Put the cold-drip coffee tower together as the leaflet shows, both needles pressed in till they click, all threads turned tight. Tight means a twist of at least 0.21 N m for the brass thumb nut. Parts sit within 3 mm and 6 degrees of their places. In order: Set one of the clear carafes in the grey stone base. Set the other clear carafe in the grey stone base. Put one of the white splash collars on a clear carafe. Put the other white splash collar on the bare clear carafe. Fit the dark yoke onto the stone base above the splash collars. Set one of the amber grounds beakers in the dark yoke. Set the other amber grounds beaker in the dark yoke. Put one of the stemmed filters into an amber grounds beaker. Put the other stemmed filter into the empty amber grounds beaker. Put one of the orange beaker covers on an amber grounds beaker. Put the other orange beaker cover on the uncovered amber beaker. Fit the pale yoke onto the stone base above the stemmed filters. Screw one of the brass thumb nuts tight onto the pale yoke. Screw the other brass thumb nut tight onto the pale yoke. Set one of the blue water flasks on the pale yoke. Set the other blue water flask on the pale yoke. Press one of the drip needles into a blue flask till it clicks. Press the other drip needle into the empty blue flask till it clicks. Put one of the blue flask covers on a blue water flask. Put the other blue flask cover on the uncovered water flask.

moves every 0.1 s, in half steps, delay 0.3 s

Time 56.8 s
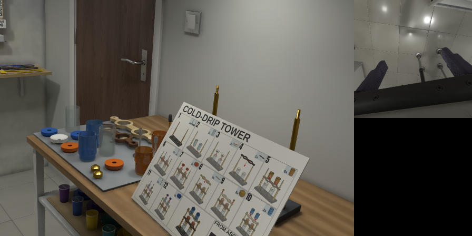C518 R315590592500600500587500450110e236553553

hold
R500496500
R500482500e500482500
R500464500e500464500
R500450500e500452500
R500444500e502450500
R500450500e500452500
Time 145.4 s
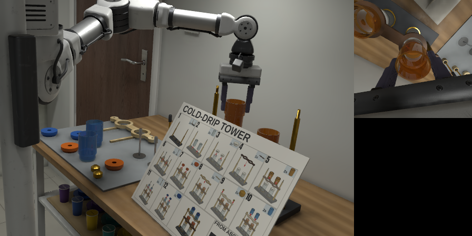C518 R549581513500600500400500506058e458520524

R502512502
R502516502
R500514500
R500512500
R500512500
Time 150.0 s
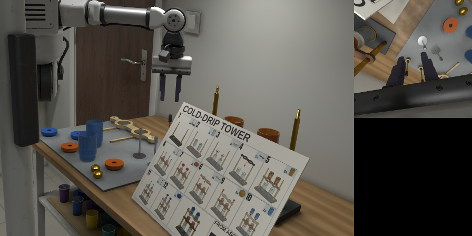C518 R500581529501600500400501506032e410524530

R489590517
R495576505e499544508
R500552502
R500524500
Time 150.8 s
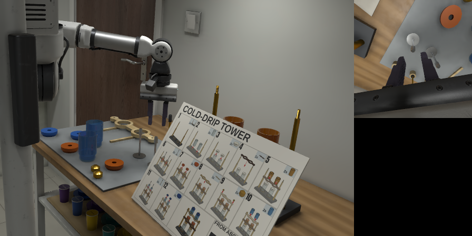C518 R494604538500600500400500506032e403537531

R502526500498498500500
R502542500
R502550500
R500550500
R500540500
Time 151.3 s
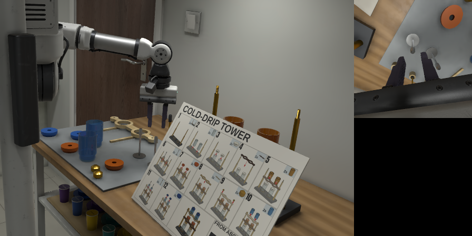C518 R494606538500600500400500505032e403538531

R500530500
R500522500
R500514500
R500504500
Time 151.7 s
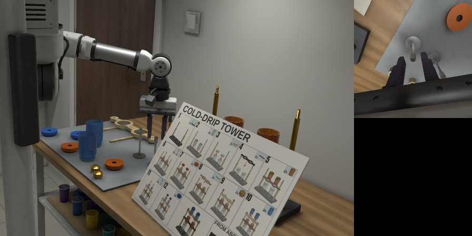C518 R494616538500600499400500505032e404543532

hold
R500498500500500500475
R500500500
hold
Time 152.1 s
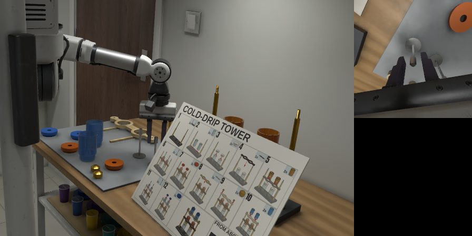C518 R494619538500600500400500505032e404545532

hold
hold
hold
hold
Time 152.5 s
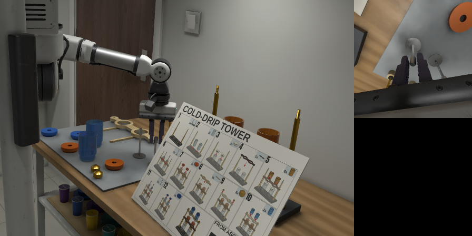C518 R494619538500600500400500505012e404544532

hold
R500484500
R500464500
R502438498
R505420497
R513402492
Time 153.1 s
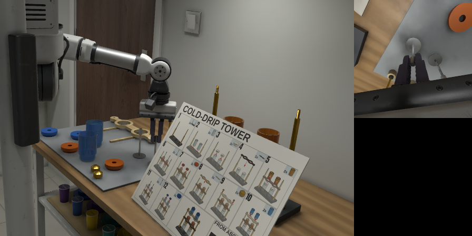C518 R494617538500600500400500505011e404544532

R520396487500500502500
R531396480
R540400476
R551408469
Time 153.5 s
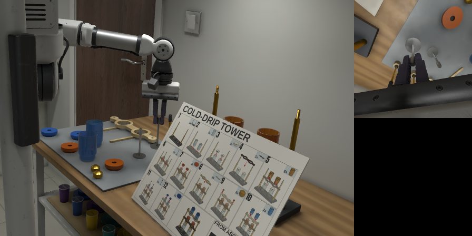C518 R496599537500600500400500505011e404536531

R560416462e559466500
R569426456e571466498
R576436452e579466495
R582448449e586468492
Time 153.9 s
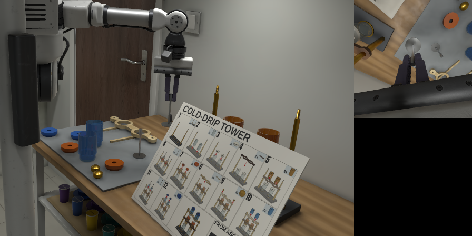C518 R504579532499600500400499505011e412525530

R587458446e590478491
R591466445
R593470445500502498500
R593472443
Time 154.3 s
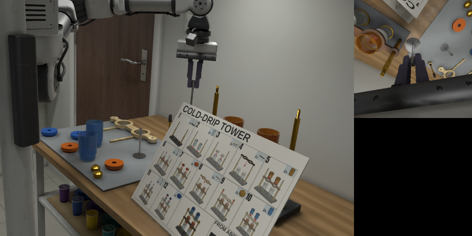C518 R520567522499600500400499505011e428518529

R591474443
R591474443
R593478443
R593484443
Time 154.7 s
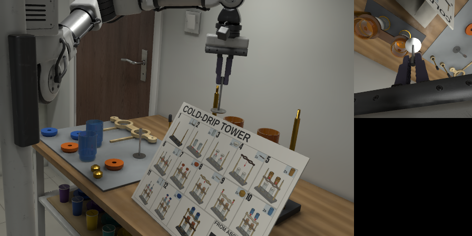C518 R539561510499600500400500506011e448514525

R591494445
R578514453
R560532464
R535538481
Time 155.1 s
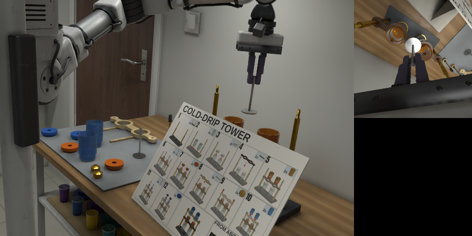C518 R558557497499600500400499505011e468513517

R515536494
R502522500
hold
hold
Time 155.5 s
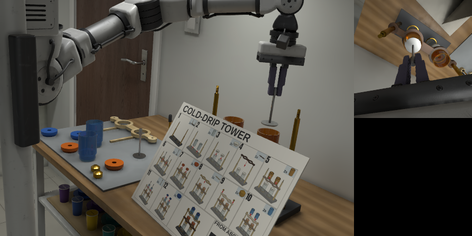C518 R569562491500600500400500506011e480516510

hold
R500508502
R500516502
R500524502
R500526502
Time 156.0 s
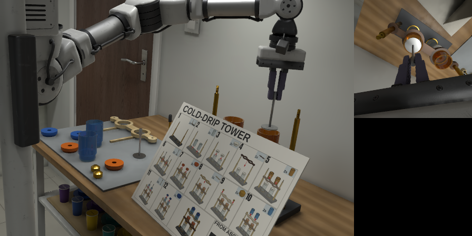C518 R569564491500600500400500506011e480517510

R500534500
R500544500
R500550500
R500548500
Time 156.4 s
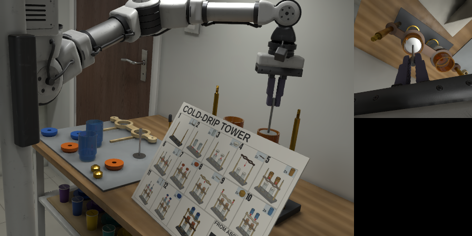C518 R569570491500600500400500506011e480519511

R500544500
R500540500
R500530500
R500522500
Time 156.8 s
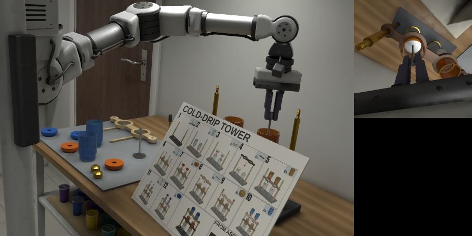C518 R569579491500600500400500506011e480523513

hold
R500504500
hold
hold
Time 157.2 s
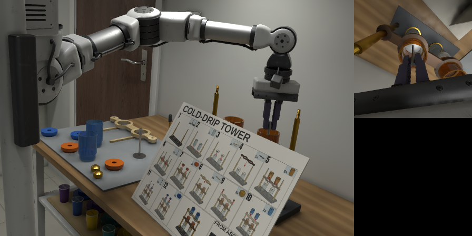C518 R569585491500600500400500506011e480526514

R500504500500500500522
hold
hold
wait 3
R500490500
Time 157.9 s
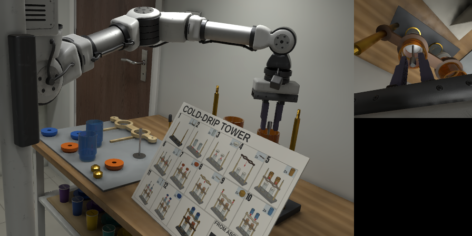C518 R569586491500600500400500506029e480526514

R500474500
R500452500
R498430500
R490424503
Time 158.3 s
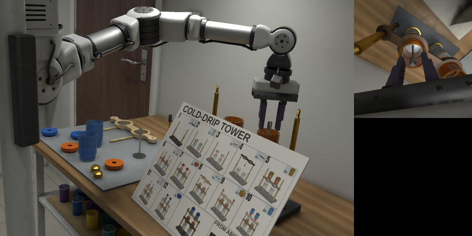C518 R569584491500600500400500506033e480526514

R481438505
R462464513
R441492520e447494533
R421512527e427502546
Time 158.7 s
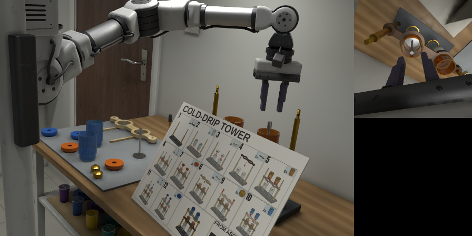C518 R567571492500600500400500506033e479520513

R408522535
R401524540
R399524544
R400524548
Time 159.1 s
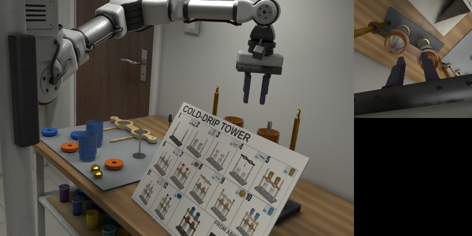C518 R555570496500600500400500506033e469518518

R404524551500500502500
R405524555
R407526557
R408526561
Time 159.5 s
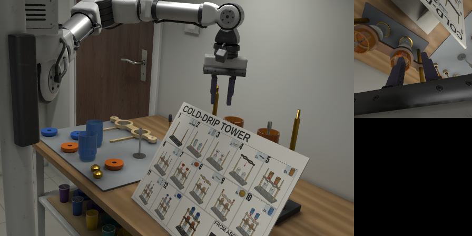C518 R534575506501600500400501506033e448518527

R412524564e406522505
R415524568e411524501
R417524571e416524496
R419524573
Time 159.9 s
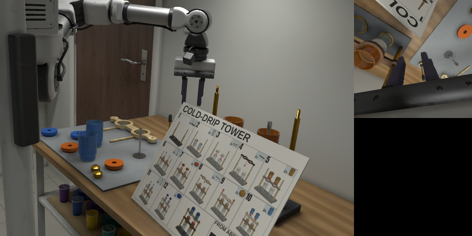C518 R515580518500600500400500506033e427520530

R422524576
R426522580
R428524580
R436524576500498500500
